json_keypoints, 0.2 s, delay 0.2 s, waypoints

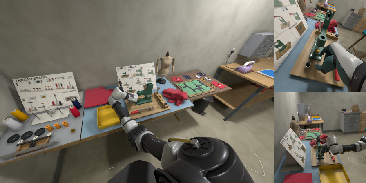R 564 -359 86, 31 -19 -93, -40 -92 5, 19, tips 15 23 124, 15 71 126, 7 44 73, -10 40 66, -21 39 60. Base. Head -35 39. Camera 75 -52 676, 62 -44 -65, -57 -82 1
{"arm": {"points": [526.2, -337.0, 198.2, 571.3, -341.3, 85.4, 555.8, -377.2, 87.4], "thumb": [14.7, 23.4, 124.1], "index": [15.2, 71.0, 125.5], "middle": [6.5, 44.1, 73.2], "ring": [-10.1, 40.1, 66.0], "little": [-21.2, 39.0, 59.5]}, "base": [0.0, 0.0, 0.000], "head": [-0.612, 0.683]}

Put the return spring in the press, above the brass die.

{"arm": {"points": [573.7, -335.0, 203.7, 595.0, -323.9, 84.5, 587.6, -362.7, 86.1], "thumb": [14.8, 23.2, 124.1], "index": [15.1, 70.9, 125.5], "middle": [6.5, 43.7, 73.6], "ring": [-10.2, 39.9, 66.0], "little": [-21.6, 39.0, 59.8]}, "base": [-0.1, 0.0, 0.000], "head": [-0.607, 0.684]}
